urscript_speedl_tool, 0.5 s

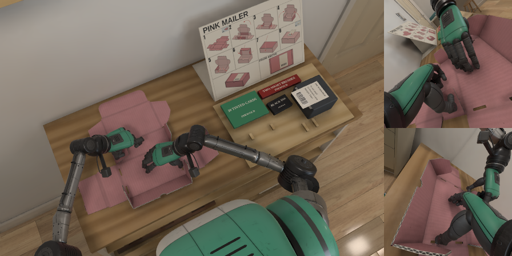R -84 1191 436, -4 100 1, -99 -3 -13, 96, tips 15 -10 123, 21 105 124, 3 110 124, -12 107 122, -28 105 102. L -205 1180 496, 8 99 11, -84 12 -52, 25, tips 18 -19 107, 16 -74 107, 7 -44 74, -10 -40 66, -21 -39 59. Base. Camera 2004, 1 90 44, 100 -1 0

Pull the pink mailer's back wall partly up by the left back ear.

speedl(in_tool([0.000, 0.000, 0.000, 0.00, 0.00, 0.00]), a=5) # right
rq_move(1) # right
set_thumb([0.000, 0.000, 0.000]) # right
set_index([0.000, 0.000, 0.000]) # right
set_middle([0.000, -0.003, 0.002]) # right
set_ring([0.000, 0.000, 0.000]) # right
set_little([0.000, 0.000, 0.000]) # right
speedl(in_tool([-0.040, 0.107, -0.028, -0.08, -0.24, 0.09]), a=5) # left
rq_move(239) # left
set_thumb([0.000, -0.023, 0.001]) # left
set_index([0.003, 0.018, 0.001]) # left
set_middle([0.000, 0.000, 0.000]) # left
set_ring([0.000, 0.000, 0.000]) # left
set_little([0.000, 0.000, 0.000]) # left
set_base([0.000, 0.000, 0.000])
